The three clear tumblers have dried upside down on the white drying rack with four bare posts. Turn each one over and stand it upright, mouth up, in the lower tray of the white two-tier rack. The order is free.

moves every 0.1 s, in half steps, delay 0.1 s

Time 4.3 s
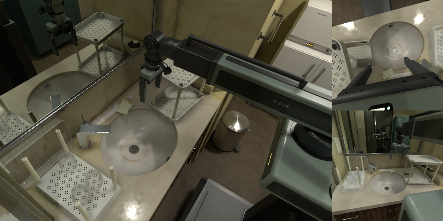C549 R499671421500600499449500414110e521604409

hold
R496500492498492503500
R490500477495482506500
R484498459489468511500
R478496444485454516500
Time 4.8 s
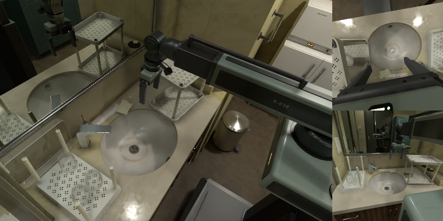C549 R497671416496600495462494408110e521604407

R474492433484446520500
R470488425483442525500
R470484425483442528500
R470480425485442532500
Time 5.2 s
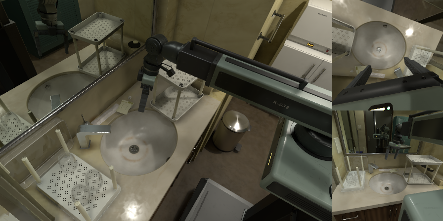C549 R491669403486597481500481402110e523604404

R468476424488442534500
R470472425489444537500
R470468425490446538500
R470466428492448539500
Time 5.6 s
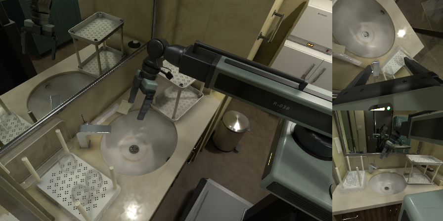C549 R484664387473589465546480413110e525604400

R474466433495454539500
R478470444496462535500
R483474456496472528500
R486480469500480520500
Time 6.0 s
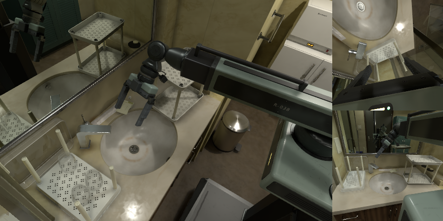C549 R478657372463579451576495435110e526605395

R492486481500488513500
hold
hold
hold
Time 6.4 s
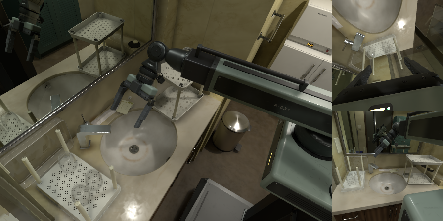C549 R477656370461577449580500440110e526604394

R500504500
R500514500e502516501
R500530500e500530500
R500544500e498540499
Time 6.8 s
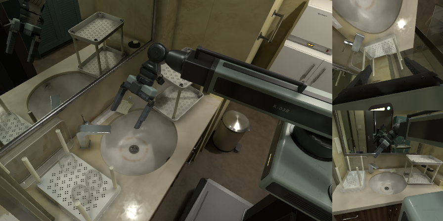C549 R477658370461577449580500439110e526605394

R500554500e497544495
R500556500e497544495
R500554500e498544496
R500552500e498544499
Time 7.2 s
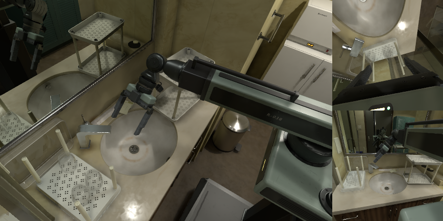C549 R477668370462578450580500439110e526615393

R500550500e500544500
R500548500e500544500
R502550501e500544500
R502546501e502544501
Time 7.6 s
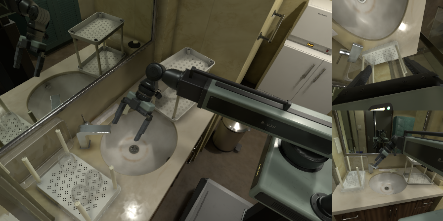C549 R477680370462578450580500439110e526627393

R500538500e503544505
R500522500e502528504
hold
hold
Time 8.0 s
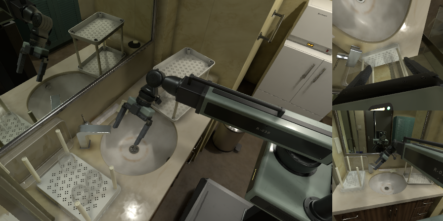C549 R477685370461577449580500439110e526634394

R490480487491498508478
R475460473480498515500
R464438459468498521500
R454414448461496527500
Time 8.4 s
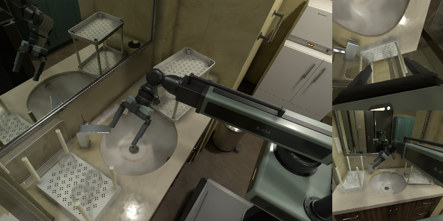C549 R473677365455566439580500440095e525633395

R449398445455496531500
R449390445455496531500
R457396451461498527500
R465408460466498524500
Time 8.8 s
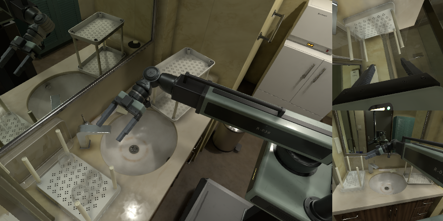C549 R462656354446534423582500443088e521633395

R474428472474498517500
R481448482480500512500
R490468490488500509500
hold
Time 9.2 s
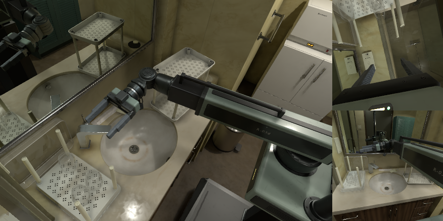C549 R458646349444518419582500443088e518633394

hold
hold
hold
R500504500
R500512500e500512500
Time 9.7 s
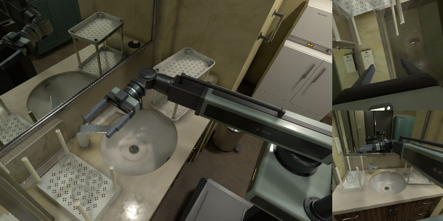C549 R458645349444517419583500444088e518634394

R500520500e500520500
R500528500e500528500
R500536500e500536500
R500544500e500540500
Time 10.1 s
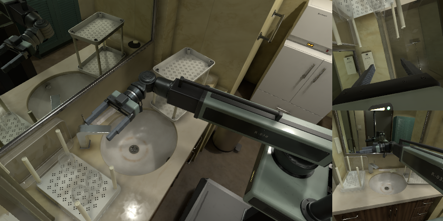C549 R458651349444517419583500444088e518640394

R500550500e500544500
R500556500e498544499
R500556500e498544499
R500550500e500544500
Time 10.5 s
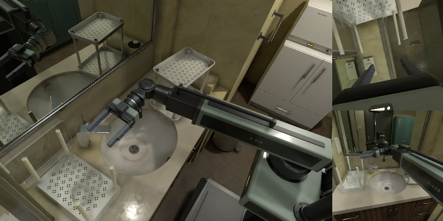C549 R458661349444519419583500444088e518647394

R500550500e500544500
R500548500e500544500
R500548500e500544500
R500552500e500544500
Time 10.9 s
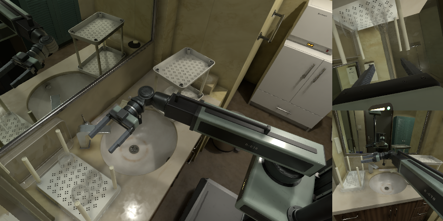C549 R458671349444519419583500444088e518657394

R500552500e500544500
R500546500e500544500
R500546500e500544500
R500548500e500544500
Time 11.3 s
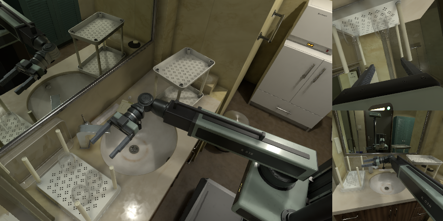C549 R458682349444519419583500444088e518670394

R501548498e500544500
R501548498e500544500
R500552500e500544500
R500550500e500544500
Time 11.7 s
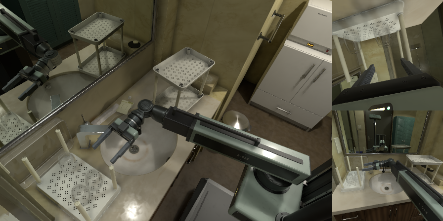C549 R458691349444519419583500444088e518677393

R500546500e500544500
R500548500e500544500
R500550500e500544500
R500548500e500544500
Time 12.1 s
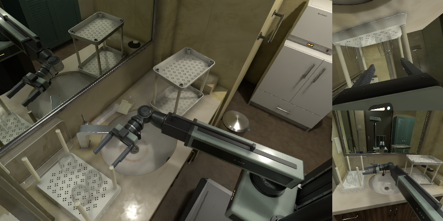C549 R458702349444519419583500444088e518690393

R500548500e500544500
R500548500e500544500
R500550500e500544500
R500546500e500544500
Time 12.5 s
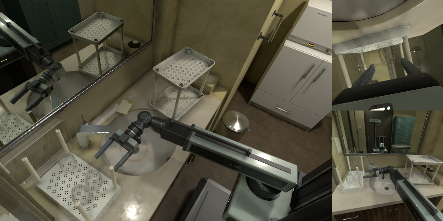C549 R458712349444519419583500444088e518700393

R500540500e502544501
R502532501e502540501
R500522500e502526501
R500512500e500512500
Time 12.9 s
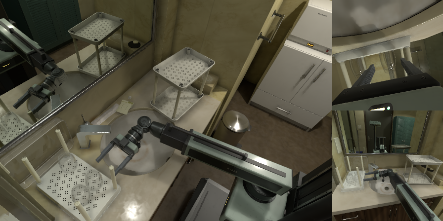C549 R458719349444517419583500444088e518708394

hold
hold
R493502487501500498500
R481504472
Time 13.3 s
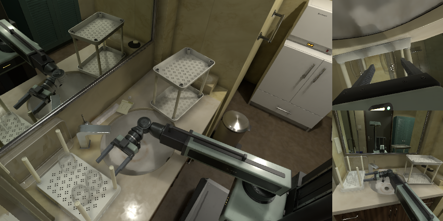C549 R458720349444517419582500443088e518708394

R472506458501500498500
R467508451504500498500
R467508448
R471506456
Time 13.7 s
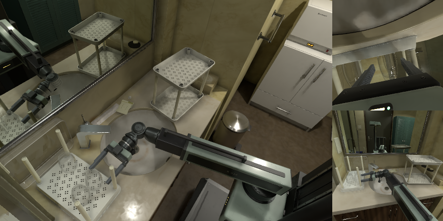C549 R451722339445519419583500444088e513708387

R478504467501502498500
R484504475501500498500
hold
R498500496
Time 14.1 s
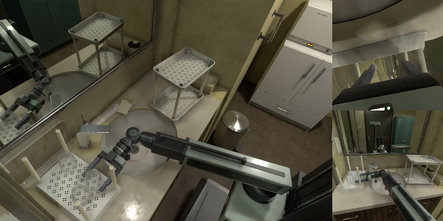C549 R447723333445521419583500444088e508708380

hold
R500500500
R500500500500500500460
R500500500500500500460
R499500502500500500460
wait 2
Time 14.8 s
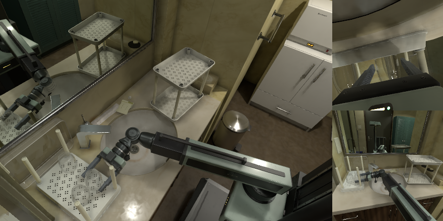C549 R446723333445521419583500444066e507708380

R500500500500500500460
R500500500500500500490
R498500499500500500490
R500500497500500500490
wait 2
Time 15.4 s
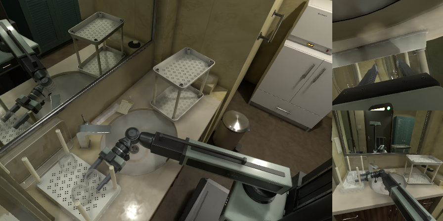C549 R446723333445521419583500444066e507708380

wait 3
R500496500
R500486500e501484498
R500470500e501468498
R500454500e503458500
R500444500e503456500
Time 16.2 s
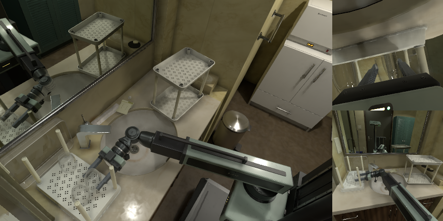C549 R446720332445521419583500444066e507705380

R502442501e504456501
R502446501e503456500
R500450500e503456500
R500450500e501456498
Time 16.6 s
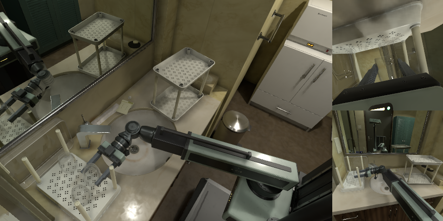C549 R446707333445520419583500444066e507693380

R500450500e501456498
R500450500e503456500
R500458500e501456498
R500470500e501462498
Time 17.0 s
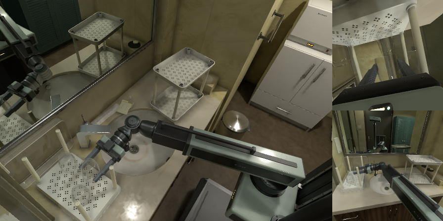C549 R446697333445520419583500444066e507683380

Re501480498
R500496500
hold
hold
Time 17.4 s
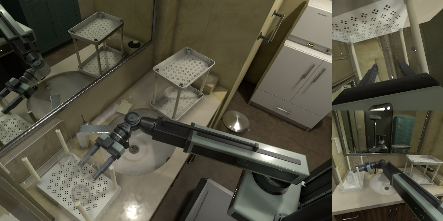C549 R446695333445521419583500444066e507681380

hold
R527496539500502503504
R555496582502502504500
R569504600509504507500
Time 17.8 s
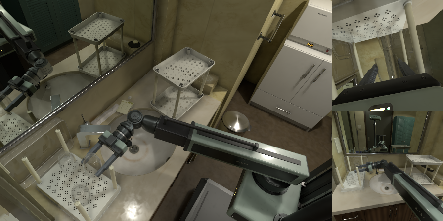C549 R450694338444520420582501443066e509681382

R567520599521508512500
R565538602535512517500
R561552610548514520500
R548560614558516520500
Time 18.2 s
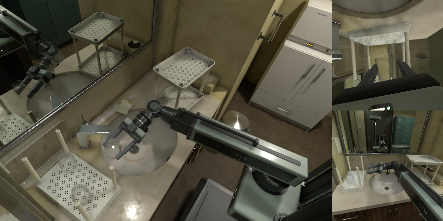C549 R465700360436528428577521440066e527681396

R532562617563518517500
R511562618569520513500
R496560622571522510500
R485554623572524506500
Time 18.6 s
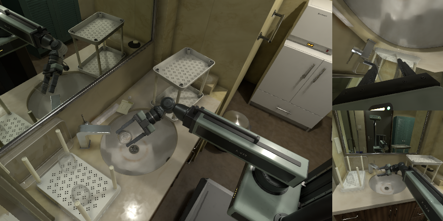C549 R471712385424548456565556449067e542680401

R477544619574528500500
R476532614575532495500
R483518606572536493500
R493504589566536491500
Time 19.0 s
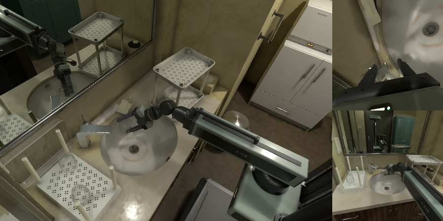C549 R467721410421561502558576473067e542680398

R506492573560536489500
R517480562557538486500
R529472554556538483500
R544462547556540478500
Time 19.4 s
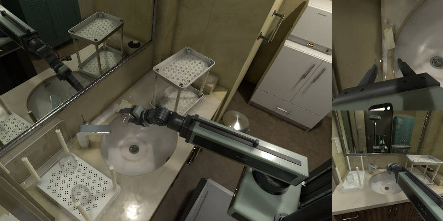C549 R469719426435559548563577491067e537680386

R556450542556544471500
R566440536557548463500
R575432531553550458500
R580430525547552453500
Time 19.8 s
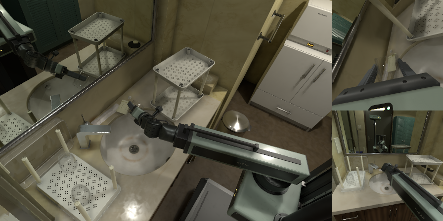C549 R483709435470543585579561497067e529680373

R582426519539554447500
R581428513532554444500
R579428506525554443500
R570436502515548448500
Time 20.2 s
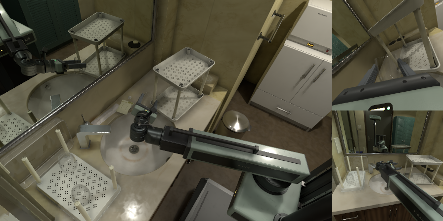C549 R503693438524519595593524472067e511681369

R558444500509542456500
R543456501504534465500
R528468499501524476500
R516482500501512488500
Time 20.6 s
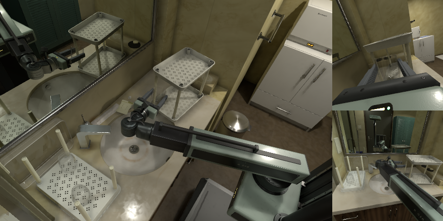C549 R512685438548507587587503451067e504681373

R506492499501504496500
R501496498
hold
hold
hold
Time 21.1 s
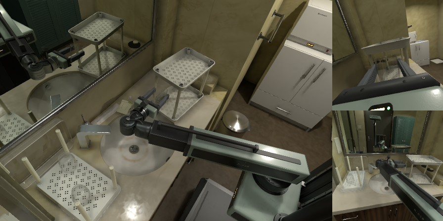C549 R513684438551505586586500448067e503681375

R500502500
R500514500e499514502
R500528500e499530502
R500542500e499540502
R500552500e499544502
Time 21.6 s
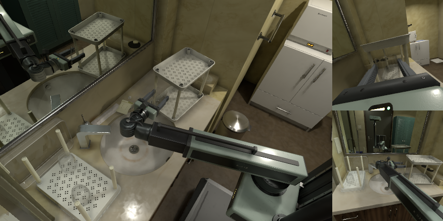C549 R513688438551505586586500448067e503684375

R500556500e499544502
R500552500e499544502
R500548500e499544502
R500550500e499544502
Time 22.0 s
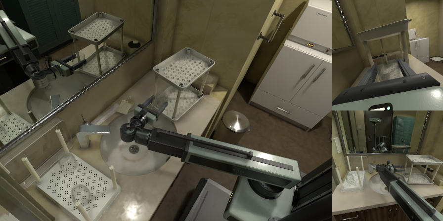C549 R513700438551506586586500448067e503696375

R500550500e499544502
R500546500e499544502
R500542500e499544502
R500532500e499540502
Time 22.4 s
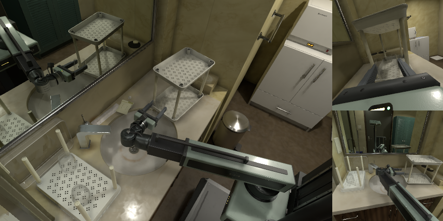C549 R513710438551506586586500448067e503706375

R500516500e499522502
hold
hold
R498498509500504500500
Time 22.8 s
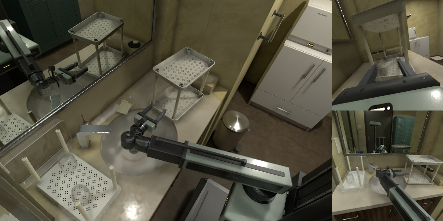C549 R513712438552505586586500448067e503709375

R498496522501508498500
R512496540501510498500
R529496554503510500500
R543498565502508501500
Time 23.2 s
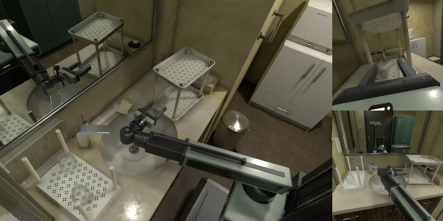C549 R516711446557504582582500443067e501709384

R552500566500508500500
R556500567500506500500
R556500565500506500500
R559500564502506501500
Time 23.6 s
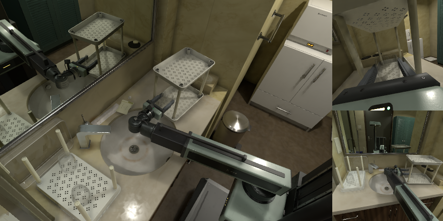C549 R528711460562504578579500438067e510709398

R560502563502506501500
R560502563500508500500
R560502563500508500500
R560502560500508500500
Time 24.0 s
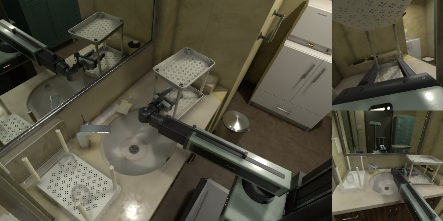C549 R540712472566505575575501434067e516709408

R559500554500508500500
R558500543500506500500
R555500528500506500500
R546500506
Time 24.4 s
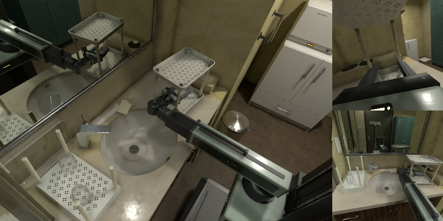C549 R553712483570505572572501430067e525709420

R539500490
R531498489500502497500
R525498497
R514498501
